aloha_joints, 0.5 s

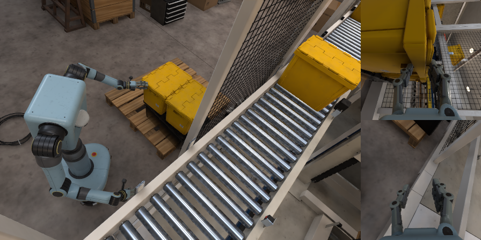R joints 2 14 78 58 -51 70, 454 -227 480, 46 52 -72, 88 -20 42, 55. L joints -17 50 78 -128 -29 88, 468 611 697, 99 16 -4, 5 -7 100, 38. Torso joints 299. Camera 489 -727 2077, 16 58 -80, 98 -1 19
[-0.300, 0.870, 1.369, -2.231, -0.510, 1.530, 0.37, 0.039, 0.241, 1.355, 1.017, -0.898, 1.215, 0.53, 0.299]

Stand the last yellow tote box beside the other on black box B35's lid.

[-0.313, 0.871, 1.379, -2.216, -0.516, 1.517, 0.54, 0.039, 0.241, 1.355, 1.017, -0.898, 1.215, 0.53, 0.299]
